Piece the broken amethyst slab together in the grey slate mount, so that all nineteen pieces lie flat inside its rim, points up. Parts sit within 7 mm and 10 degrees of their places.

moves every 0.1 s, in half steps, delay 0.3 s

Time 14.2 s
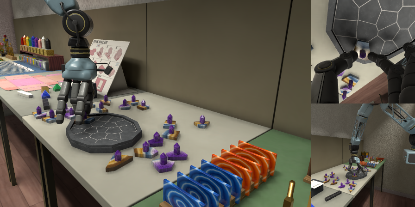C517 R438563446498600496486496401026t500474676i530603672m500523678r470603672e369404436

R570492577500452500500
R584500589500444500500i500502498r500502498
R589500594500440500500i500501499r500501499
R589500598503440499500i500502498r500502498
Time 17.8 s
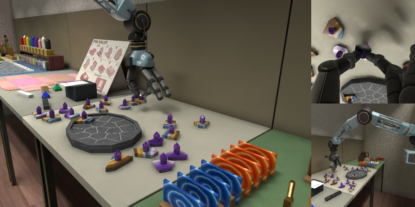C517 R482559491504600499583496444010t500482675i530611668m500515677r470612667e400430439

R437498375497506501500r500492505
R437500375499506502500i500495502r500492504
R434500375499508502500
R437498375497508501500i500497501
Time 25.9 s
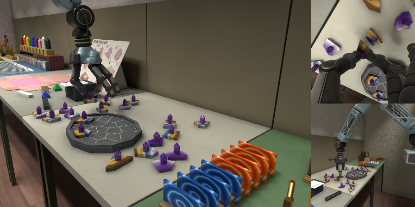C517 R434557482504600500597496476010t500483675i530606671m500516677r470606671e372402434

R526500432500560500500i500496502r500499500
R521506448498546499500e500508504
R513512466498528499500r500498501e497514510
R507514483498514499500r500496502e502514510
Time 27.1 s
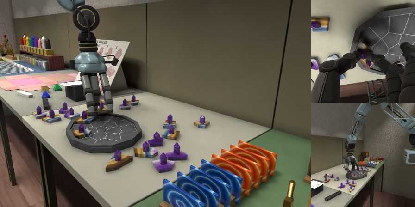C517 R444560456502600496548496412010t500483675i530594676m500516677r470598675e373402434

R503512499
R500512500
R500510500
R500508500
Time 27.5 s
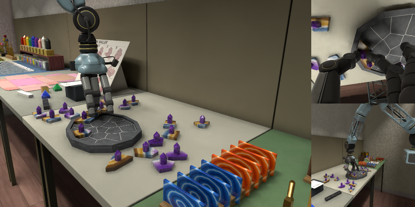C517 R444561456502600497549496413010t500483675i530594676m500516677r470597676e374403434

R500508500
hold
hold
hold
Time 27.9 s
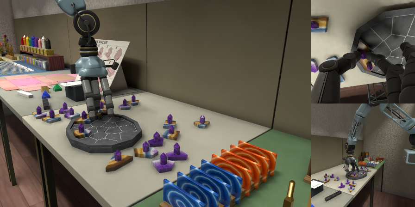C517 R444564456502600497549496413010t500483675i530594676m500516677r470597676e375404435

Rt500510496m500485494
Rt500503499m500495499
Rt500499500m500501500
hold
R500500500t500499500
Rt500499500m500501500
R500498500t500497500m500502500
R500494500t500491500i500510495m500507500r500509495
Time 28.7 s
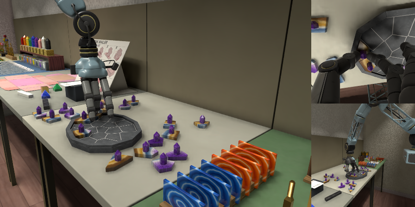C517 R444564456502600497549496413013t500482676i530594676m500518678r470597676e375404435

R503482504500496500500t500489500i500517491m500510500r500516490
R508474511500490500500i500517491m500508500r500520487
R517472532500476500500i500516489m500504500r500516489
R529478556500460500500i500514490r500512491
R542488583500440500500i500511491r500508494
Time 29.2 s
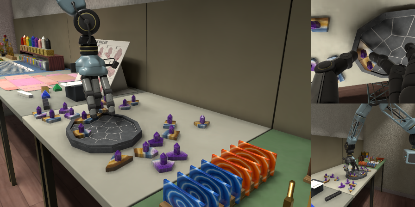C517 R444563456502600497550496413026t500475676i530602673m500524678r470604672e375403435

R555498603500426500500i500507494r500505496
R561500613500416500500i500504497r500503497e551550515
R561502613500416500500
R554502600503426499500r500503497
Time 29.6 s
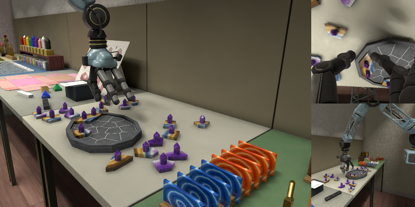C517 R450558468503600497573496431035t500470676i530621660m500528678r470622660e378404435

R543504581503440499500
R528510555503460499500r500505496
R515516532502478501500r500504496
R507512513502492501500r500502498
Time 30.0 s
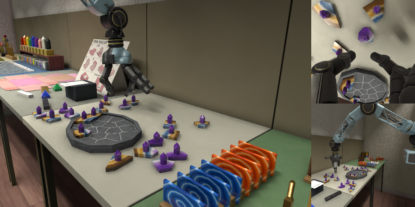C517 R463558493504600499599496489035t500470676i530625657m500528678r470621660e389416438

R502504501503498499500
hold
R497498501
hold
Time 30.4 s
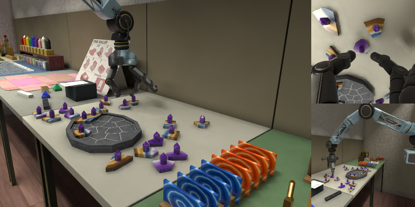C517 R467561499504600500600496504035t500470676i530625657m500528678r470625657e394422438

hold
R501510498t500503500m500497500
R499520497t500505500m500496500
R499530497
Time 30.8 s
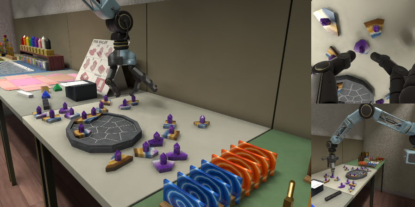C517 R466561499504600501600496504035t500470676i530625657m500528678r470625657e394421438

R498530499t500505500m500496500
R500526500t500505500m500496500
R500518500t500505500m500496500
R500508500t500505500m500496500
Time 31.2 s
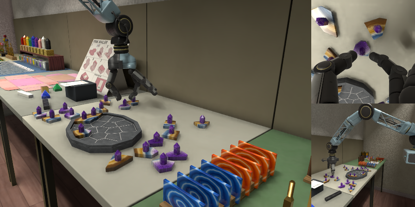C517 R466564499504600501600496504028t500474676i530625657m500525678r470625657e395424439

R500502500t500505500m500496500
Rt500505500m500496500
Rt500505500m500496500
Rt500501500m500501500
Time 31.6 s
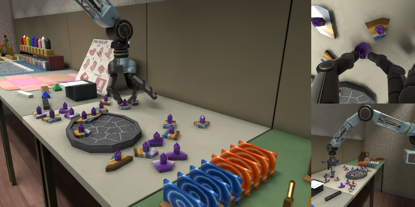C517 R466568499504600501600496504019t500479676i530625657m500521678r470625657e395426440

R501498498t500504498i500498502m500492497r500498502
R501490498t500509496i500494505m500484494r500493506
R499476493500502500500t500513494i500493506m500478491
R497456476500506500500i500492506r500492506
R495446454500512500500t500514494i500492506r500492506
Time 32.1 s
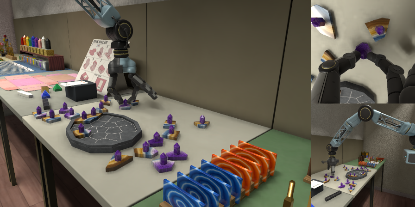C517 R466568499504600501600496504013t500482676i530625657m500519678r470625657e395426440

R493456427500518500500i500492506r500492506
R489474404499524502500t500513495i500492505r500492505
R487488387499528502500i500492505r500492505e488444471
R486496375499530502500i500492505r500492505
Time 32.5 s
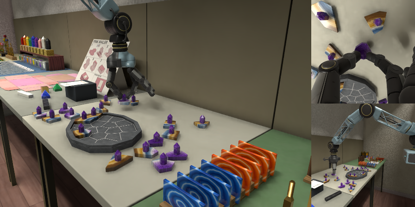C517 R466561494504600501600496499010t500483675i530615665m500516677r470615664e394418437

R483500369497530501500i500492505r500492505
R484498370497532501500i500492504r500492504
R484500370497532501500
R486500371499532502500
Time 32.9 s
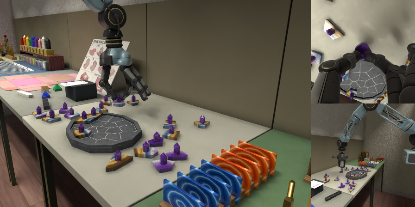C517 R464557474504600501598496483010t500483675i530607670m500516677r470607670e391405430

R487500374499530502500i500496502r500496502
R486500380497530501500
R486502398497524501500
R489504422498518499500
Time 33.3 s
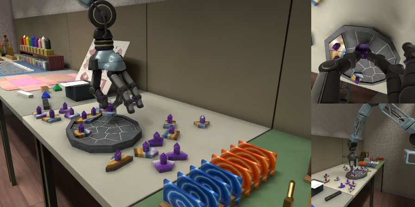C517 R460558443504600499591496458010t500483675i530598675m500516677r470598675e394395421

R495510450498512499500
R497514471499508502500
R499510488499504502500
hold
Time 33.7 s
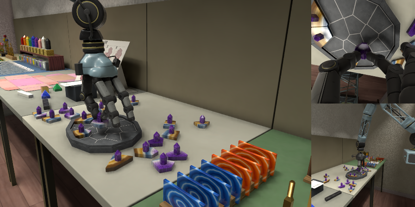C517 R457558421503600498581496442010t500483675i530595677m500516677r470595676e398389413

hold
hold
hold
R499504502
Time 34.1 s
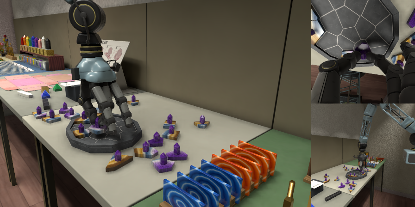C517 R457560418503600498579496439010t500483675i530595677m500516677r470595677e401389412

R498508504500498500500
R500510504
R501510503
R500510500
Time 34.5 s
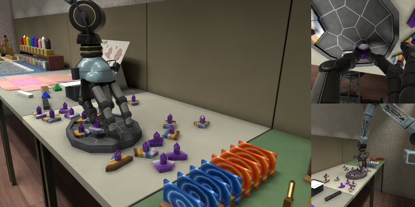C517 R457560418503600498579496439010t500483675i530595677m500516677r470595677e401389413

R498512499
R501510498501500498500
R501508498
R500504500
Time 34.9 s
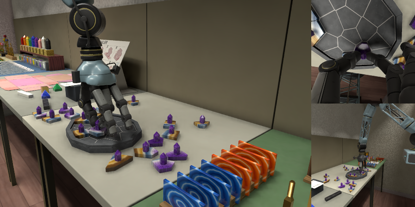C517 R457563418503600498580496440010t500483675i530595677m500516677r470595677e402391413

hold
hold
hold
Rt500507497m500489496
